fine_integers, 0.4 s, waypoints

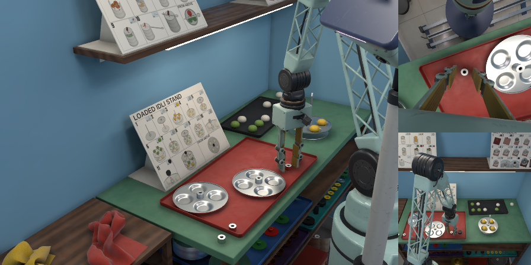R 399 -207 853, 0 0 -100, 49 87 0, 52. Camera -175 1226 1715, 51 -74 -43, -83 -56 -2
39855,-20717,85311,7900,30394,-46,5206

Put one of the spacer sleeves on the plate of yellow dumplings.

39826,-20699,85342,7892,30389,-50,1203
